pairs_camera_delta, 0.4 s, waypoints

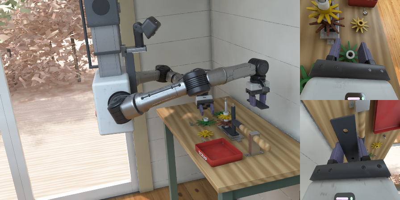R 506 11 1735, 9 94 34, -96 17 -20, 39. L 326 66 2094, 11 72 -68, -99 11 -4, 48. Base. Camera 868, -10 -94 -33

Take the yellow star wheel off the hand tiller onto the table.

R: position x=+0 y=-1 z=+0 rotation rx=+0.1 ry=-0.2 rz=-0.4 grip=-10 | L: position x=+62 y=-22 z=-66 rotation rx=+0.2 ry=+0.1 rz=-0.1 | base forward=-1 left=+0 turn_left=+0.0
